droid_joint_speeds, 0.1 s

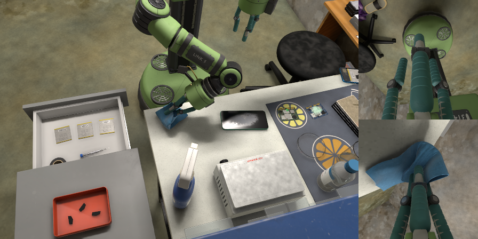R joints 93 14 -113 68 71 -111 -8, 553 -242 295, 0 -77 -64, 86 -32 38, 6. L joints 115 25 -91 107 114 -91 98, 392 37 442, 2 -2 -100, 26 -97 2, 44. Torso joints 560. Camera 1010 -369 1051, -48 17 -86, 25 97 5

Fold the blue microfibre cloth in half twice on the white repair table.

[0.00, 0.00, 0.00, 0.00, 0.00, -0.01, 0.00, 1.00, 0.00, 0.00, 0.00, -0.02, 0.02, -0.03, -0.03, 0.54, 0.000]
